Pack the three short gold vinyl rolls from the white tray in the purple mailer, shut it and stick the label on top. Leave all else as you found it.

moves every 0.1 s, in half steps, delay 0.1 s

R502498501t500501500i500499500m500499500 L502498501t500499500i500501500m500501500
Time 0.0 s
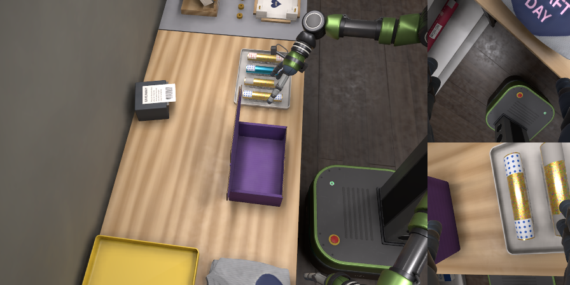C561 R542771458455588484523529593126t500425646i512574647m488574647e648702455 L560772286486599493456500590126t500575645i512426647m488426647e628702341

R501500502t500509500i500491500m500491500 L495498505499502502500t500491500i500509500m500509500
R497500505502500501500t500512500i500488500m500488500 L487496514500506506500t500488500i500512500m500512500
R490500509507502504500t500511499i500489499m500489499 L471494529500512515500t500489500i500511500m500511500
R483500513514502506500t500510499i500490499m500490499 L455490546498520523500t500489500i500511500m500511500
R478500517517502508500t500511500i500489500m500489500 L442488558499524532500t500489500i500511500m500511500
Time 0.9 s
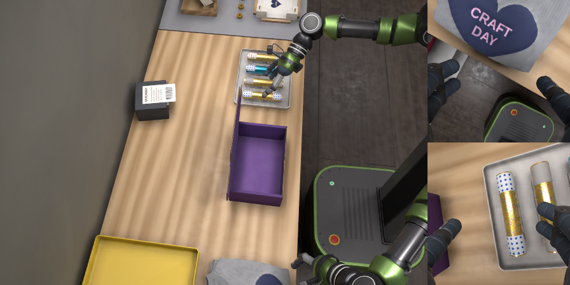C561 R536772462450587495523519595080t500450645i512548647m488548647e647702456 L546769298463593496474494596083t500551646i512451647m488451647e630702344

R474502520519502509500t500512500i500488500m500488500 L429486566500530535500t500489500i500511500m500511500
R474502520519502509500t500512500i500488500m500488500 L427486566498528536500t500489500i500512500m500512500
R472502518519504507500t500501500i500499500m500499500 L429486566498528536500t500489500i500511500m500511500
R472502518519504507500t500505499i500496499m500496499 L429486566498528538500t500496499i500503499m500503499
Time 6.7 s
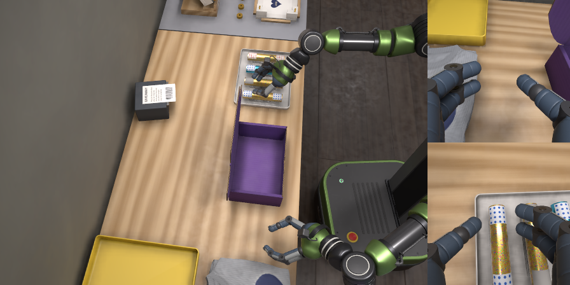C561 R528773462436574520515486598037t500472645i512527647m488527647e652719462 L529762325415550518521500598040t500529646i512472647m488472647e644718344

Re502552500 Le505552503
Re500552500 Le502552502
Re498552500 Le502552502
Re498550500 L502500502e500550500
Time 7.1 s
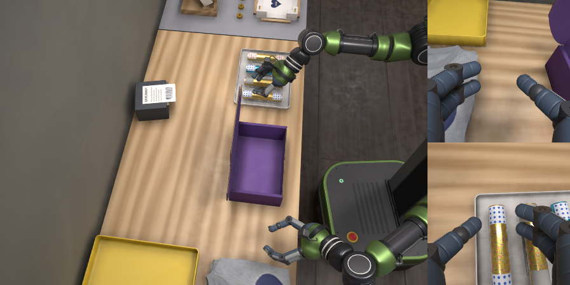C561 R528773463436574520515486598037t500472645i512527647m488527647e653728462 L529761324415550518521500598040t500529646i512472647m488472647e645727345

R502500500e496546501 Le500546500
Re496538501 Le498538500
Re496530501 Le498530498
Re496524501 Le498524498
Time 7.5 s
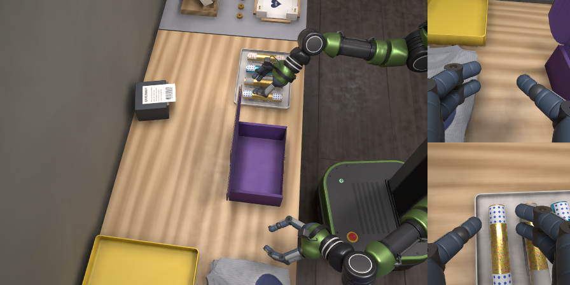C561 R528773462436574520515486598037t500472645i512527647m488527647e653736462 L530762324415550518521500598040t500529646i512472647m488472647e645735345

R500500502 L502500500
hold
hold
hold
R502510502
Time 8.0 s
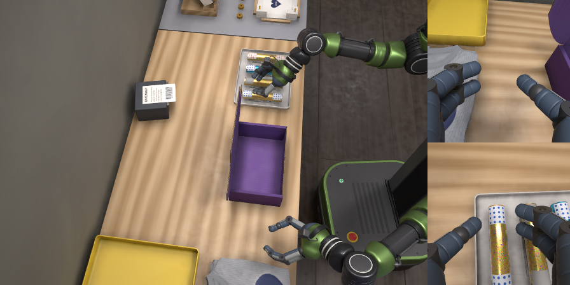C561 R528773463436574520515486598037t500472645i512527647m488527647e652739462 L529762324415550518521500598040t500529646i512472647m488472647e645738345

R502522502502500500500
R503542504504500499500
R501558504506500499500
R501564504506500499500
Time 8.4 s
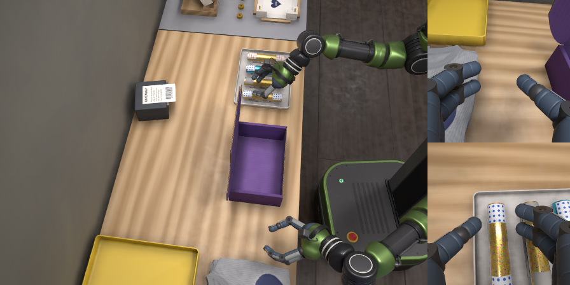C561 R528777463436574521515485598037t500472645i512527647m488527647e652739462 L530762324415550518521500598040t500529646i512472647m488472647e645738345

R503562504
R502548502
R502536502
R502520500
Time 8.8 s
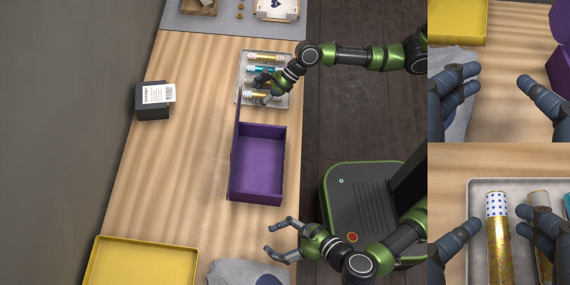C561 R528787463436573523515483597037t500472645i512527647m488527647e652739462 L529762324415550518521500598040t500529646i512472647m488472647e645738345

hold
hold
Rt500503501i500495500m500495500
Rt500504501i500494500m500494500
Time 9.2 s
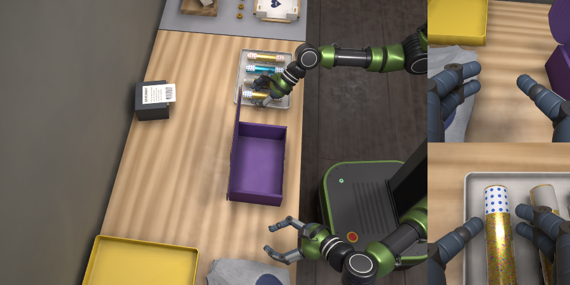C561 R528790463436573523515483597035t500474645i512527647m488527647e652739462 L530762324415550518521500598040t500529646i512472647m488472647e645738345

Rt500504501i500494500m500494500
Rt500505500i500494500m500494500
Rt500504499i500497499m500497499
Rt500508497i500495498m500494498
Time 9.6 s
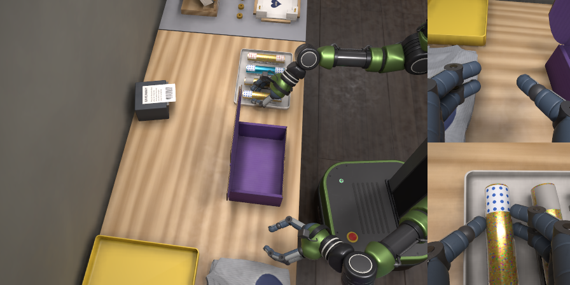C561 R528790463436573523515483597025t500478646i512520647m488521647e652739462 L529762324415550518521500598040t500529646i512472647m488472647e645738345

Rt500512495i500492497m500490496
Rt500512495i500491497
R500496502t500512496i500490497m500488496
R500488502
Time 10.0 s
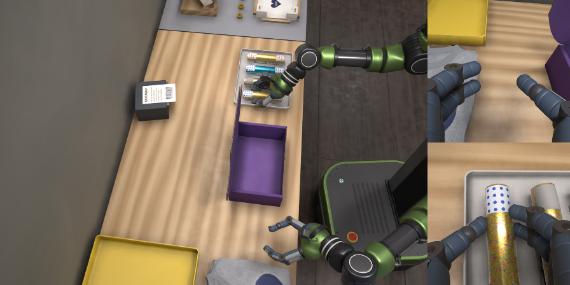C561 R528790463436573523515483597022t500480645i512519646m488521647e652739462 L530762324415550518521500598040t500529646i512472647m488472647e645738345

R502474502
R502450500i500491497
R503428493
R506416471
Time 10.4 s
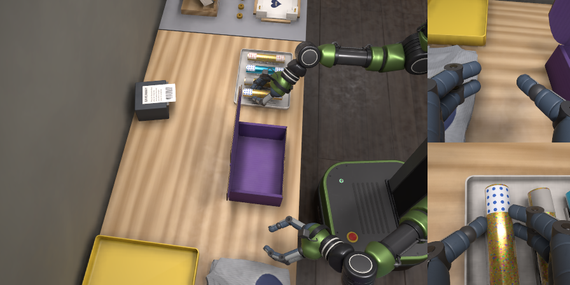C561 R528786463436573523515483597022t500480645i512519646m488520647e653739462 L529762324415550518521500598040t500529646i512472647m488472647e645738345

R512416446
R515426427
R517438423
R515454437
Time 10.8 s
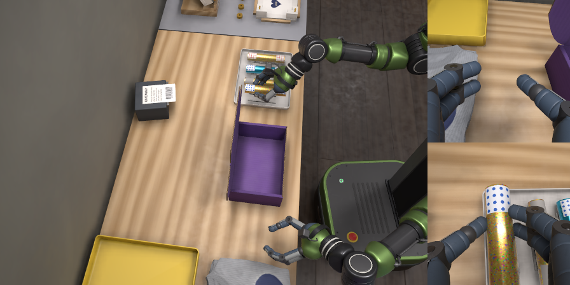C561 R529773456436573523515483597022t500480645i512519646m488520647e653739462 L529762324415550518521500598040t500529646i512472647m488472647e645738345

R512470456
R507484479
R503492491
hold
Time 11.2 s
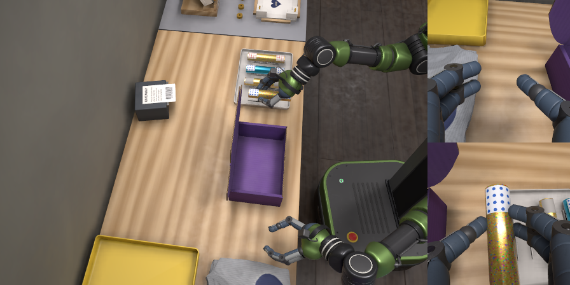C561 R531766447436573523515483597022t500480645i512519646m488520647e654739462 L530762324415550518521500598040t500529646i512472647m488472647e645738345

hold
hold
R500500488
R496498472498500502500
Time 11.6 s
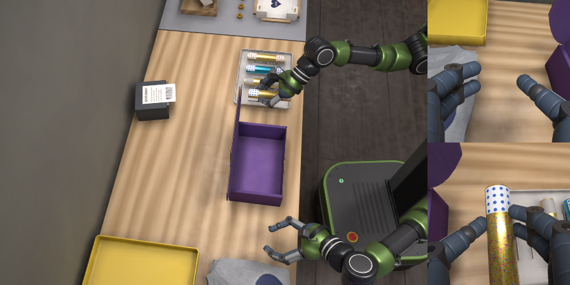C561 R531766447436573523515483597022t500480645i512519646m488520647e653739462 L529762324415550518521500598040t500529646i512472647m488472647e645738345

R489498441496498503500
R483496416494498501500
R479496390494500501500
R477494376494500501500
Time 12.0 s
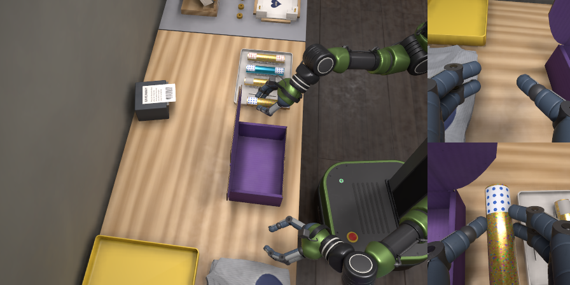C561 R529766436435573521515485598022t500480645i512519646m488520647e651739461 L530762324415550518521500598040t500529646i512472647m488472647e645738345

R476496368492500501500
R476494366492500501500
R476494366492500501500
R476494368492500501500
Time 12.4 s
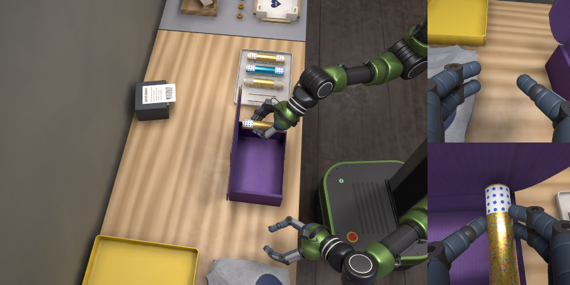C561 R524765414435574519516488598022t500480645i512519646m488520647e642738457 L529762324415550518521500598040t500529646i512472647m488472647e645738345

R476494368492498501500
R479500372490498501500
R481522390
R486550417494500501500
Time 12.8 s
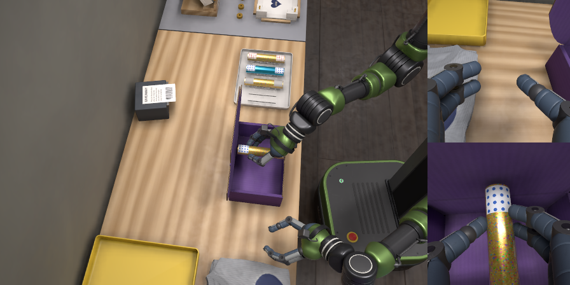C561 R520765391435574516515493599022t500480645i512519646m488520647e631735448 L529762324415550518521500598040t500529646i512472647m488472647e645738345

R493578453
R499594480
R500594498
R498580502
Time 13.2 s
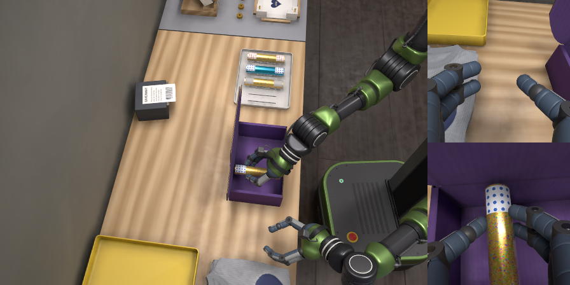C561 R518779382435574515516494599022t500480645i512519646m488520647e627733443 L529762324415550518521500598040t500529646i512472647m488472647e645738345

R498560502
R498542502t500509497i500493498m500491497
R498524502t500503499i500498499m500497499
Rt500499500i500501500m500501500
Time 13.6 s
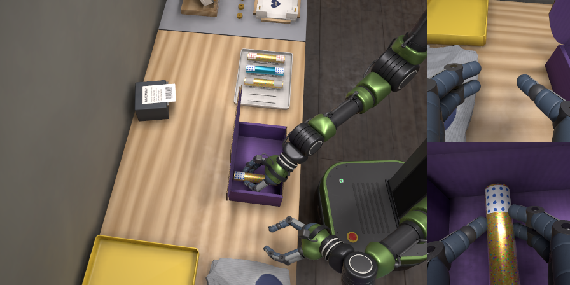C561 R517789382435574515516494599022t500480645i512519646m488521647e626733442 L529762324415550518521500598040t500529646i512472647m488472647e645738345

Rt500498500i500502500m500502500
Rt500497500i500503500m500503500
Rt500496500i500504500m500504500
Rt500496500i500505500
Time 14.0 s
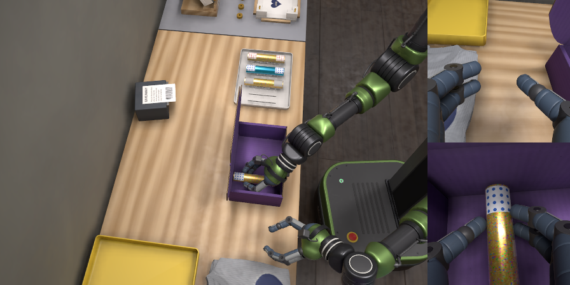C561 R517790382434574514515495599028t500477645i512521646m488523647e625733442 L530762324415550518521500598040t500529646i512472647m488472647e645738345

hold
Rt500498500
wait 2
R502484502
R504468501
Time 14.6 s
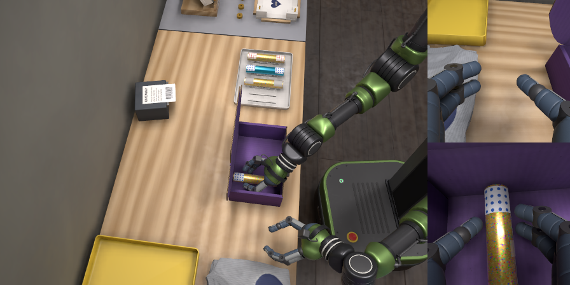C561 R517790382435574514515495599035t500473645i512526646m488526647e625733442 L529762324415550518521500598040t500529646i512472647m488472647e645738345

R504438501
R507414503t500499500i500501500m500501500
R505388507
R507382519
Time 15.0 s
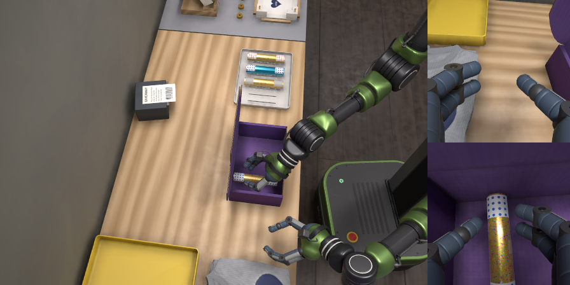C561 R517782382434574514515495599036t500473645i512526646m488526647e627733443 L529762324415550518521500598040t500529646i512472647m488472647e645738345

R509408557502500500500
R515444597504500499500
R519478627506500499500
R521492636506500499500
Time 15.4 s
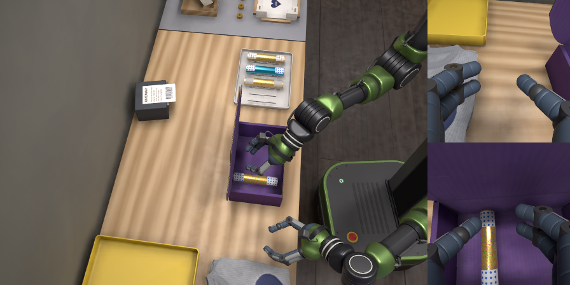C561 R519765390435574515515494599037t500472645i512527646m488527647e630735446 L529762324415550519521500598040t500529646i512472647m488472647e645738345

R521500638506500499500
R519500637506500499500
R519502637506500501500
R519502637506500501500
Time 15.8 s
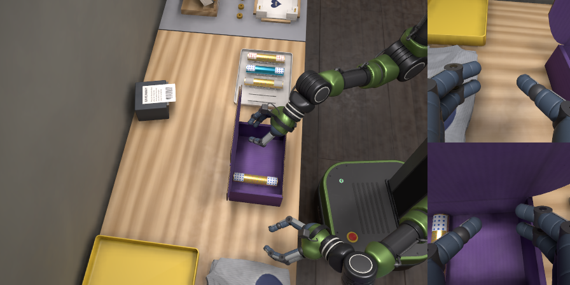C561 R522765413435574517515491599037t500472645i512527646m488527647e639738456 L530762324415550518521500598040t500529646i512472647m488472647e645738345

R521506638506500499500
R521508638506502499500
R519516637
R518522635
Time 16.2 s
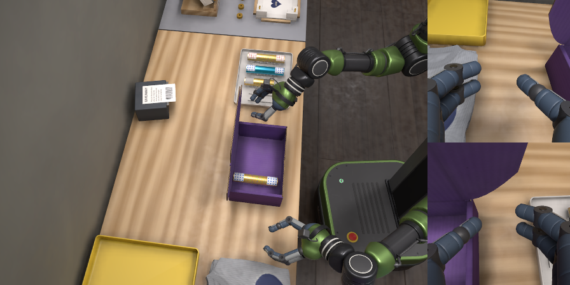C561 R525765437435574519514488598037t500472645i512527646m488527647e647739461 L530762324415550518521500598040t500529646i512472647m488472647e645738345

R516526635502500500500
R516528633
R515528627
R515528615
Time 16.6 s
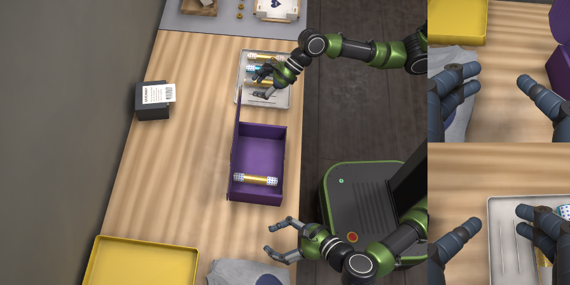C561 R528770460435574519514487598037t500472645i512527646m488527647e652739462 L530762324415550518521500598040t500529646i512472647m488472647e645738345

R511522589
R509514561
R505506532
R504502514
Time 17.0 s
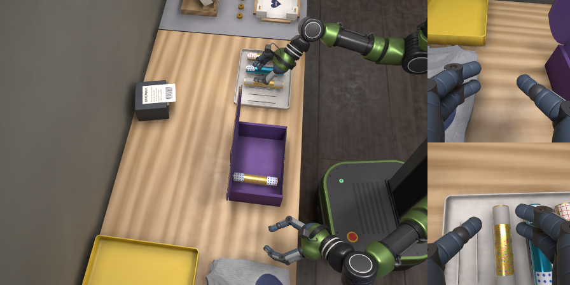C561 R530774477435574519514487598037t500472645i512527646m488527647e652739462 L529762324415550518521500598040t500529646i512472647m488472647e645738345

hold
hold
hold
R502508500
R502520500502500500500
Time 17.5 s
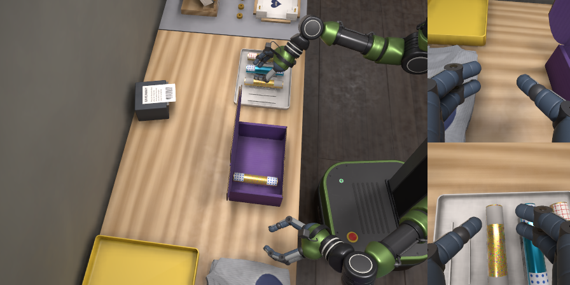C561 R530774478435574520514486598037t500472645i512527646m488527647e652739462 L529762324415550518521500598040t500529646i512472647m488472647e645738345

R502540500506500499500
R502554498
R504560497506500499500
R504558499
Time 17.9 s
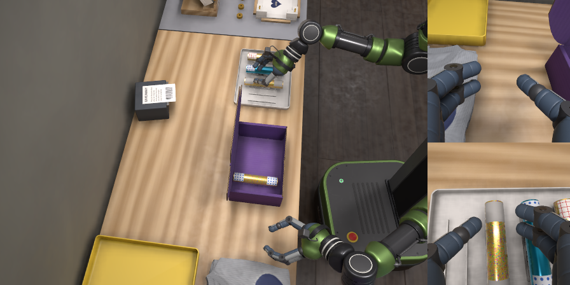C561 R530780478436573522514484598037t500472645i512527646m488527647e652739462 L530762324415550518521500598040t500529646i512472647m488472647e645738345

R504546499
R502534500
R502518500
hold
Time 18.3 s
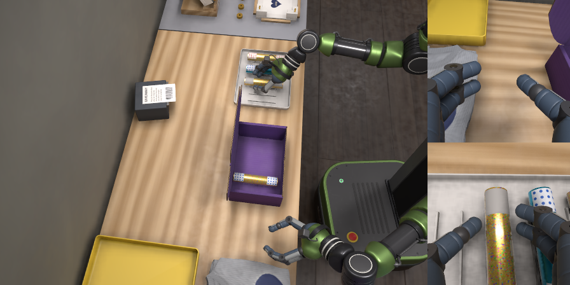C561 R530789478436573523514482597037t500472645i512527646m488527647e652739462 L529762324415550518521500598040t500529646i512472647m488472647e645738345

hold
Rt500504500i500496500m500495500
Rt500510500i500490500m500494500
Rt500504500i500495500m500494500
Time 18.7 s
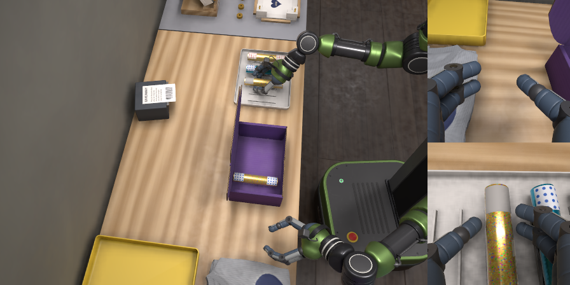C561 R530790478436573523514482597036t500473645i512526646m488526647e652739462 L529762324415550518521500598040t500529646i512472647m488472647e645738345

Rt500504500i500495500m500494500
Ri500499499m500498499
Rt500507498i500495499m500495498
Rt500512496i500492498m500492497
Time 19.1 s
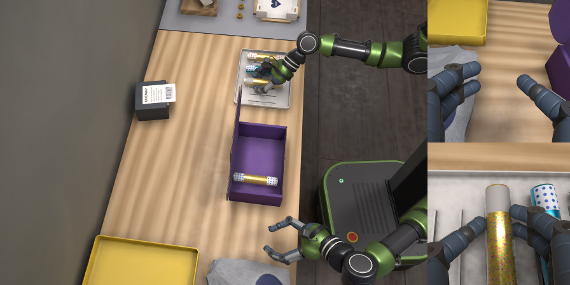C561 R530790478436573523514482597025t500478645i512520646m488521647e652739462 L530762324415550518521500598040t500529646i512472647m488472647e645738345

Rt500513495i500491497m500491497
R500496500i500491497m500490497
R502488500m500489497
R502472500t500507498i500494498m500492498
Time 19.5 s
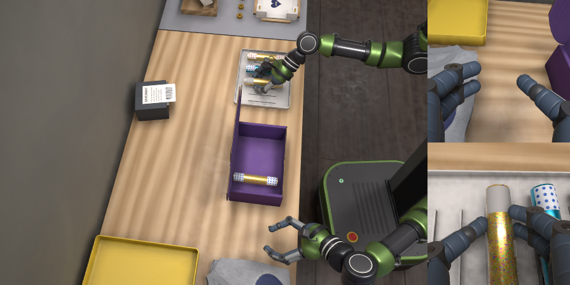C561 R530790478436573523514482597022t500481644i512518646m488521647e652739462 L529762324415550518521500598040t500529646i512472647m488472647e645738345

R502448498
R501426492
R503416467
R503416439
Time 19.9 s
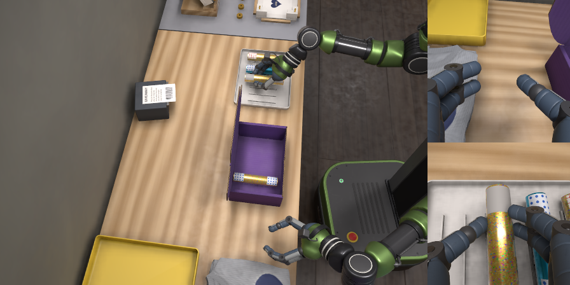C561 R530783478436573523514483597022t500480645i512519646m488521647e653739462 L529762324415550518521500598040t500529646i512472647m488472647e645738345

R504428419
R505438414t500509497
R504456431t500510497i500493498m500491497
R503470451t500508498i500494499m500492498
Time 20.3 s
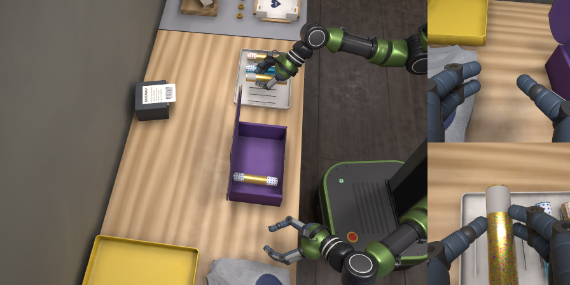C561 R530770466436573523514482597022t500480645i512519646m488521647e654739462 L530762324415550518521500598040t500529646i512472647m488472647e645738345

R502484475
Ri500494498
hold
hold
